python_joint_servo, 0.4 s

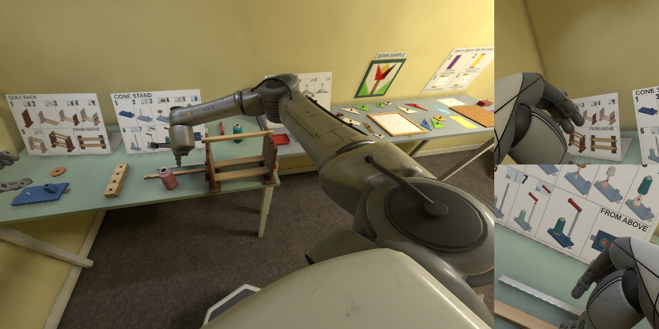R joints 81 36 -88 78 -130 56 -78, 739 -43 90, 10 27 -96, 93 -36 0, 18, tips 15 27 135, 17 74 136, 7 47 80, -11 44 71. L joints 18 55 -14 134 12 -62 73, 632 308 324, 63 -28 -73, -78 -24 -58, 45, tips 14 -20 134, 25 -81 135, 7 -81 135, -11 -82 132. Torso joints 697. Base. Head -30 47. Camera 125 -38 635, 59 -34 -73, -50 -87 0
right.servo_j([1.420, 0.635, -1.528, 1.369, -2.266, 0.986, -1.353])
right.gripper.move(0.018)
right.move_thumb(0.015, 0.027, 0.135)
right.move_index(0.017, 0.074, 0.136)
right.move_middle(0.007, 0.047, 0.080)
right.move_ring(-0.011, 0.044, 0.071)
left.servo_j([0.314, 0.958, -0.252, 2.345, 0.206, -1.090, 1.268])
left.gripper.move(0.045)
left.move_thumb(0.014, -0.020, 0.134)
left.move_index(0.025, -0.081, 0.135)
left.move_middle(0.007, -0.081, 0.135)
left.move_ring(-0.011, -0.082, 0.132)
torso.move(0.697)
base.move(0.000, 0.000, 0.000)
head.move(-0.522, 0.820)

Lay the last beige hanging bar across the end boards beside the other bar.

right.servo_j([1.369, 0.566, -1.545, 1.316, -2.334, 0.956, -1.313])
right.move_ring(-0.011, 0.043, 0.071)
left.move_thumb(0.013, -0.020, 0.134)
left.move_index(0.025, -0.082, 0.135)
left.move_middle(0.007, -0.082, 0.135)
